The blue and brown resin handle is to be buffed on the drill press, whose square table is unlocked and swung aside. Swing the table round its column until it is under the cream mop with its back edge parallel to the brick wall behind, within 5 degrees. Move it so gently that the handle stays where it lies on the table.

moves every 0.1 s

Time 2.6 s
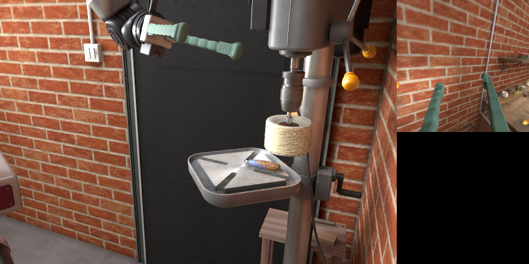C520 R509510372560507420424473441096e407441412

R498500499
R499503504501499501500
R500508512502497503500
R501515524503494506500
R501523536505492508487
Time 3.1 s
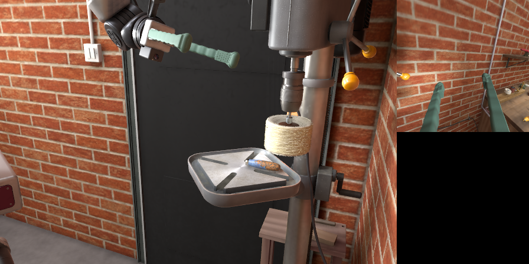C520 R510515380564514425430471435091e407441413

R501528543506491510500
R501531546507490511477
R501531546507490511500
R500531545507490511469
R500531547507489511500
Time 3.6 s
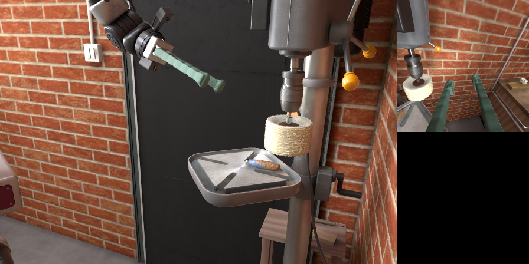C520 R511531404571534438447467421046e408442417

R500530546507489510468
R499530546507489510500
R499531546507489511476
R498531546507489511500
R498530546507488510500
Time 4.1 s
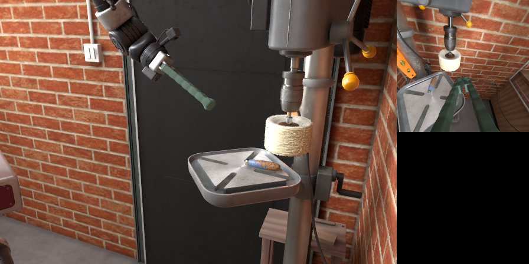C520 R511550432573557461473470408000e412445422

R498530546506488510500
R498530546506489510500
R498530546507489510500e530523513
R497530546507489510500e531525512
R497530545507489509500e531527513
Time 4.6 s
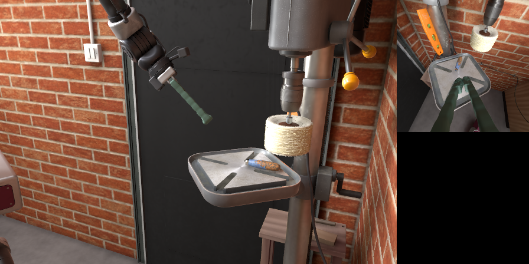C520 R511567458566573482498479402000e420451426

R497530546507488509500
R497530547507488510500
R497529546507488509500
R497529545507488509500
R496528544506489508500
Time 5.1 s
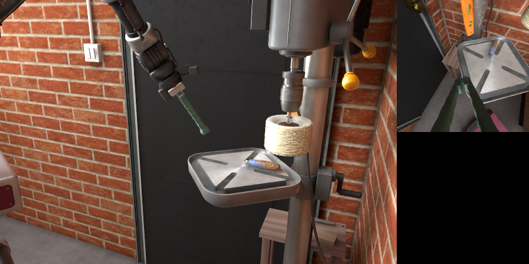C520 R510583484554584505521492403000e431462430

R497525539505490507500
R497520531505492506500
R497513521504494504500
R498507511503497502500
R498503504501498501500
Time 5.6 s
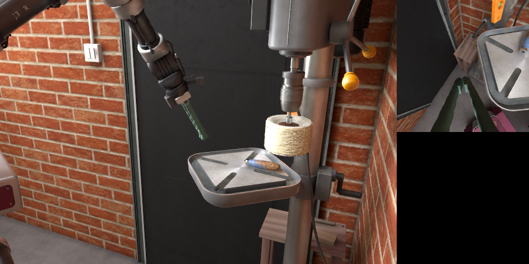C520 R509592497545588515532500405000e440472432

hold
R498499499
hold
hold
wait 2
R497499498
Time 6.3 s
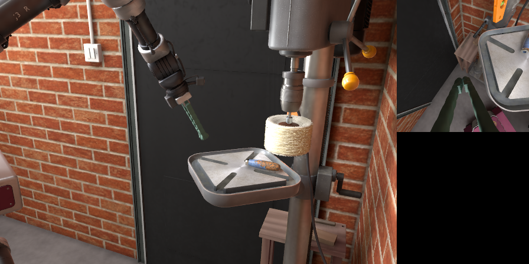C520 R509592498545588515533500405000e440472432

hold
hold
hold
R501503498
R503508495501501500500
R507515490501502500500
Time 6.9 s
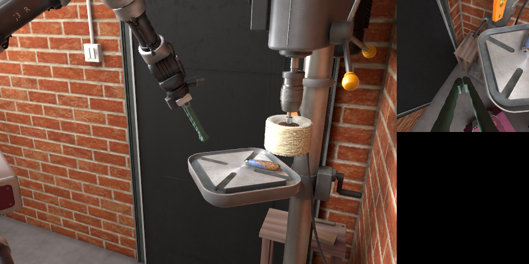C520 R510593497545588515532500405000e441473432

R510521486500502499500
R507520481499503499500
R502514480500503500500e515522500
R497507482e514517497
R496502486e511514498
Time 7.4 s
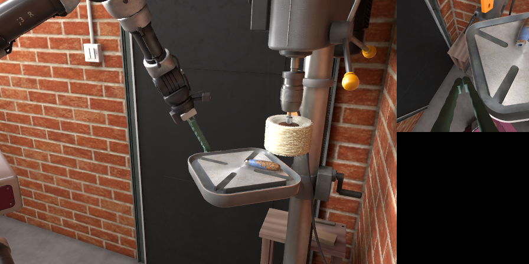C520 R513602488545588513528500404000e443477431

R496499488e509512498
R495500487
R494500481
R494500477499500500500
R494501474499500501500
